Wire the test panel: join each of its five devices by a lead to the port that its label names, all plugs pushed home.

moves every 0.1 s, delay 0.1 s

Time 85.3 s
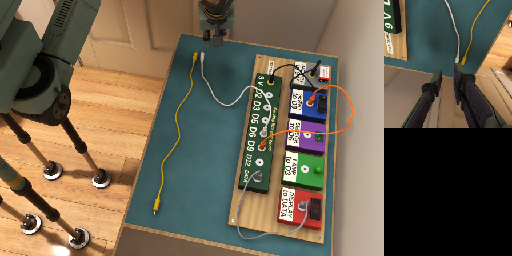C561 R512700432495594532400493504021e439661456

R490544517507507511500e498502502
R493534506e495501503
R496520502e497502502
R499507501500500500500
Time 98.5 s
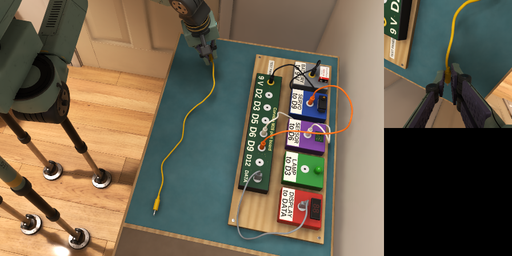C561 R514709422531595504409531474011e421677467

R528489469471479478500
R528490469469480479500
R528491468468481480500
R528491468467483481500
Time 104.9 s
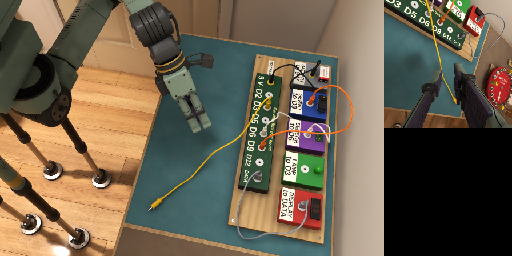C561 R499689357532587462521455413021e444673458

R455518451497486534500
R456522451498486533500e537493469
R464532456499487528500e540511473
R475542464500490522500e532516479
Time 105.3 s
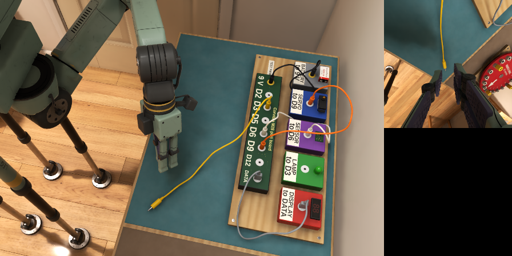C561 R478699334492593463560475424021e462665442

R488542478500495513500e520515488
R497537488
R501521496
R501508499
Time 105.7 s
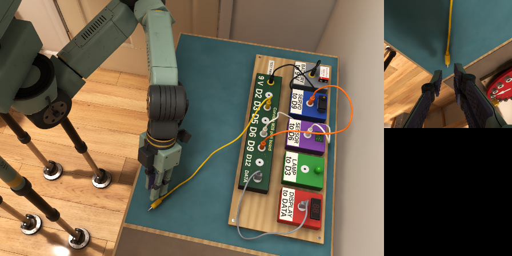C561 R474714328483591463566482427021e467669439

hold
hold
R501508499500499501500
R502517497
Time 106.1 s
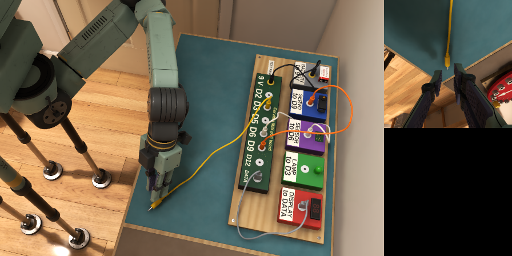C561 R475715328483591463566482427021e468671439

R502523497
R502524497
R502518498
R502511499
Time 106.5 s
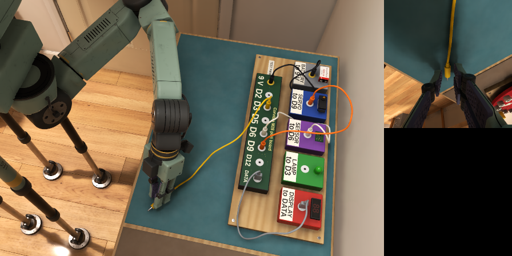C561 R476725326483591463567483427021e469674438

R501505500
R500501500
hold
hold
R500502500501500500479
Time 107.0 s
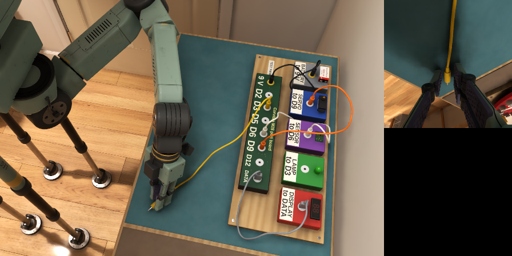C561 R476726326483591463567483427021e470674438

R500503500
R500503500500501500500
R500502500
hold
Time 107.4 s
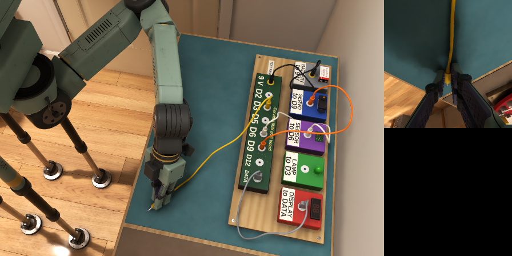C561 R476727326483591463566482427011e470674438

hold
R500489500501499500500
R501475501503499498500
R506462501505500495500e498476490
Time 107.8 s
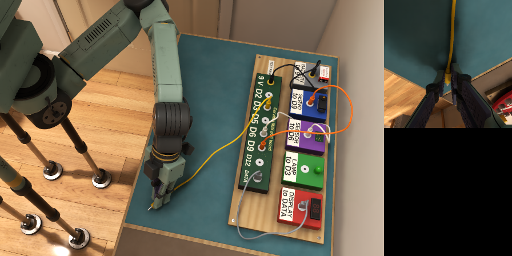C561 R477721326485592465566483427010e469670437

R515457502508500492500e504479483
R533459504515499486500e515484471
R549465506521498480500e522486459
R560469507525498476500e518479454
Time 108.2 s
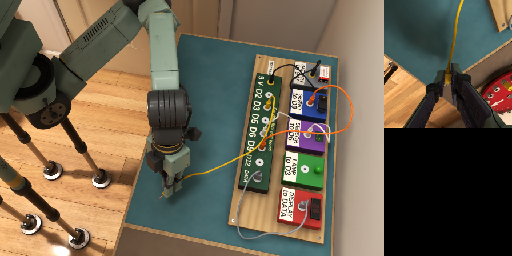C561 R490704328504599484564485424010e474663425

R564473507526497474500e512474453
R566476508527497473500e505470455
R568479509527497473500e506480456
R566484509527498474500e506487459
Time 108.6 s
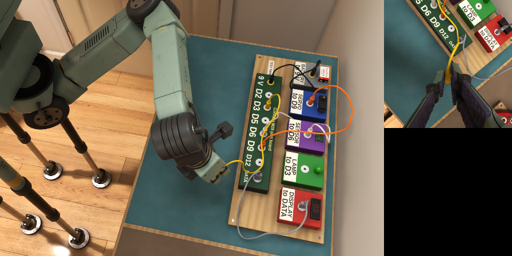C561 R514694330536592517562490422010e477654410

R568488508528498474500e504488458
R569491508527498474500e509500461
R567498509526498475500e513512464
R553517507521498480500e514518471
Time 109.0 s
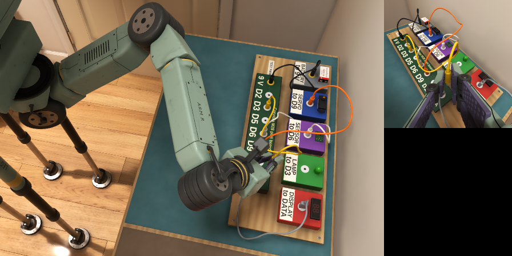C561 R547690334565555553564498423010e481653389

R536533504515499486500e513522479
R520543503509500492500
R509544502503501497500
R511533504
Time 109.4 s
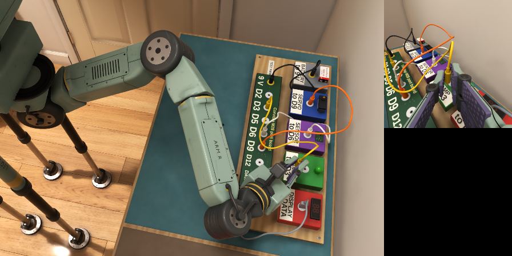C561 R557706335571537560564500424010e486662382

R518519508
R519509509
R516503507
R508500503
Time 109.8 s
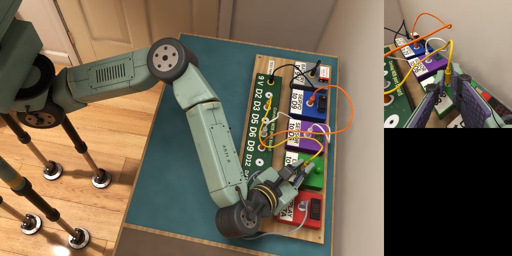C561 R564711338571538560564500423010e488666383

hold
R500500500
hold
hold
R500500501499499499500
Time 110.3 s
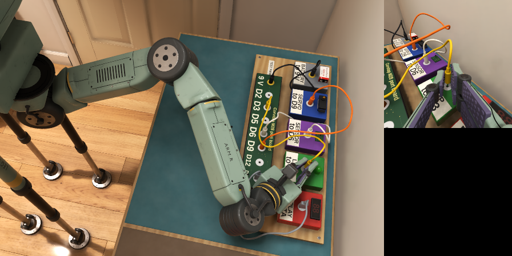C561 R565711338571537560564500423010e488666383

R500501501498499499500
R501502501
R500503500
R500504500
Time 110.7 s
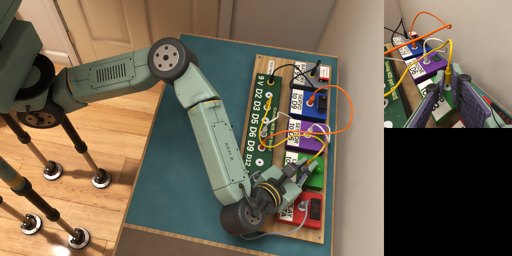C561 R565712339571538560565498424010e488667383

R500504500
R500504500
R500505500
hold
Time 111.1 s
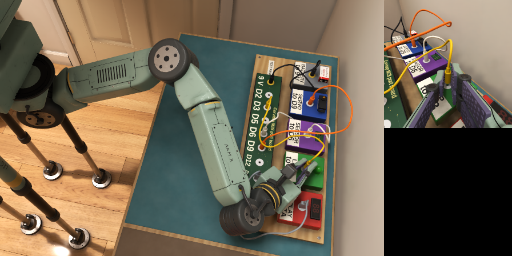C561 R565713339571537560565498424010e488667383

R500504500499500501500
hold
hold
R501507500
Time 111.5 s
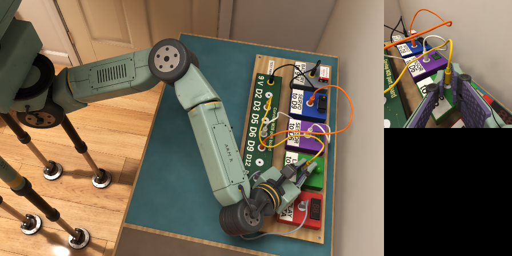C561 R565713339571538559565498424010e488667383

R501510500
R501512500499500502500
R501514501498500504500
R501516501497500505500
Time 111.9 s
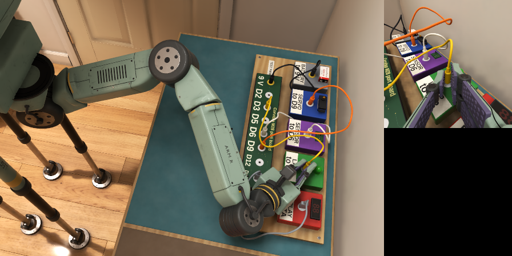C561 R565714339571538560565498424010e489668383

R501518501497500505500
R501516500
hold
R501510500499501502500
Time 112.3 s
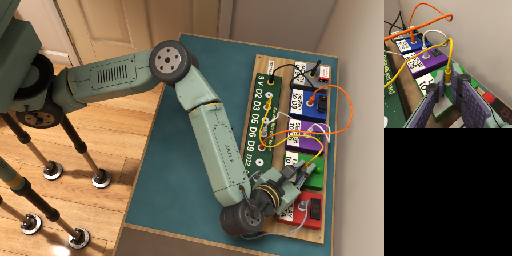C561 R565715339570539559565497424010e489669383

R501506500501501501500
R501503500501500500500
R501500500501500500500
R501499500
